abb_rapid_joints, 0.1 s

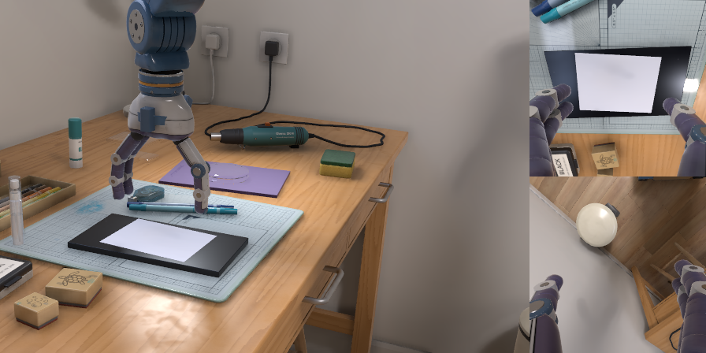R joints 121 24 66 -14 -53 -103, 626 -420 191, 1 1 -100, -1 100 1, 126, tips 0 -75 146, 12 74 147, -12 74 147. L joints 122 48 81 -37 -36 31, 501 519 83, 2 -2 -100, -73 -68 0, 108, tips 0 63 146, 12 -62 146, -12 -62 147. Torso joints 762. Camera -349 775 403, 85 -42 -31, -42 -90 6
T_ROB_R: MoveAbsJ [121.3,24.4,66.1,-14.4,-52.6,-103.4], vmax, fine, tool0;
T_ROB_R: g_MoveTo 126.1;
T_ROB_R: Set_thumb [0.0,-74.9,145.6];
T_ROB_R: Set_index [11.5,73.6,146.7];
T_ROB_R: Set_middle [-11.5,73.6,146.7];
T_ROB_L: MoveAbsJ [121.8,47.9,81.3,-37.2,-36.4,30.8], vmax, fine, tool0;
T_ROB_L: g_MoveTo 108.1;
T_ROB_L: Set_thumb [0.0,63.3,145.6];
T_ROB_L: Set_index [11.5,-61.8,146.4];
T_ROB_L: Set_middle [-11.5,-62.0,146.7];
Set_torso [761.8];

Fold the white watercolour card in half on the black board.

T_ROB_R: MoveAbsJ [121.3,24.4,66.1,-14.4,-52.5,-103.4], vmax, fine, tool0;
T_ROB_L: MoveAbsJ [121.6,47.9,80.9,-37.8,-36.8,31.2], vmax, fine, tool0;
T_ROB_L: g_MoveTo 108.5;
T_ROB_L: Set_thumb [0.0,64.2,145.5];
T_ROB_L: Set_index [11.5,-62.2,146.3];
T_ROB_L: Set_middle [-11.5,-62.1,146.7];
